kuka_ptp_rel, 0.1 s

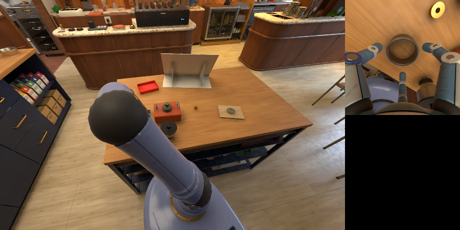R joints -53 26 -53 113 26 53 80, 459 71 56, 0 0 -100, -5 -100 0, 93, tips 0 -55 146, 47 27 146, -47 27 147. Torso joints 462. Base. Head -30 48. Camera 8 111 645, 58 -34 -74, -50 -86 0

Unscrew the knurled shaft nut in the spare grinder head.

GRIP(93.8)
